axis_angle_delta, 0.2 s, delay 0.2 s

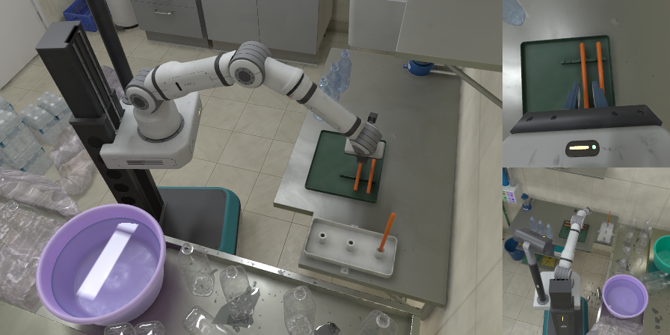R 750 -91 835, 13 47 -87, 97 -24 2, 23. Camera 526 -988 1892, -10 62 -78, 99 7 -8

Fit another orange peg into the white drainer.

position: 0.0 0.0 -0.3; rotation: 0.91 0.13 -0.39 0.8
